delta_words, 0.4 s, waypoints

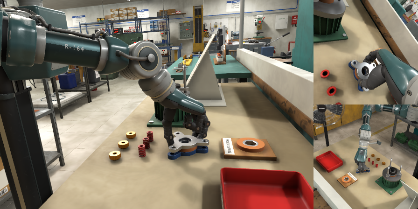R 51 236 501, -1 100 0, 92 1 38, 53, tips 15 13 124, 24 79 125, 7 81 125, -10 43 56, -22 42 51. Base. Camera 264, -2 28 96, 100 7 0

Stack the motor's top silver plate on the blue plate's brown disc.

R left 1 down 2 tipaway 0 open 6t500497500i500504500m500503500r500500500l501500501 B500500500
